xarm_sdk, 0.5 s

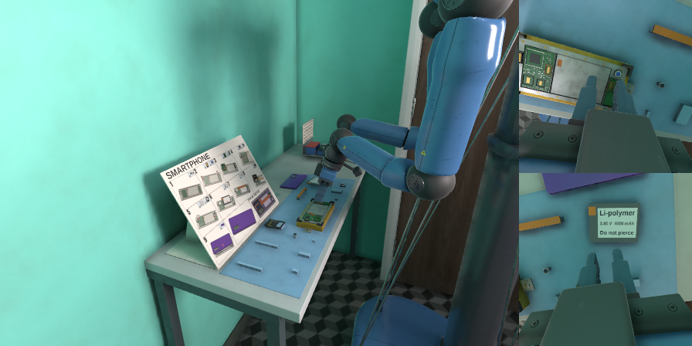R 411 -252 846, 32 -2 -95, -7 -100 0, 21. L 395 -35 841, 30 -4 -95, 3 -100 5, 25. Base. Camera 210 917 1309, 37 -85 -36, -92 -38 -5
right.set_servo_cartesian([410.7, -251.7, 845.8, -179.7, -18.4, -4.1])
right.set_gripper_position(189)
left.set_servo_cartesian([395.3, -34.7, 841.4, 176.7, -17.6, 2.8])
left.set_gripper_position(229)
base.move(0.0, 0.0, 0.0)

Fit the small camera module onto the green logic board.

right.set_servo_cartesian([417.7, -151.0, 840.8, -179.8, -18.4, -4.0])
left.set_servo_cartesian([411.9, 74.0, 845.7, 167.1, -1.8, 39.1])
